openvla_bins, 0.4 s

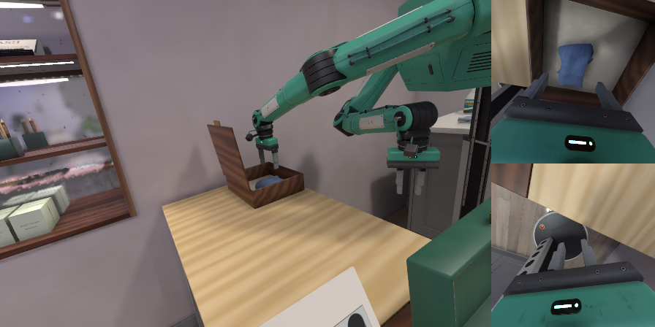R 468 75 636, 14 95 29, -88 -2 47, 32. L 106 1 1001, 15 94 29, -47 -19 86, 96. Base. Camera 434, -14 -95 -29

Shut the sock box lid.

94 100 145 119 101 131 91 138 135 83 128 128 128 223 128 128 128
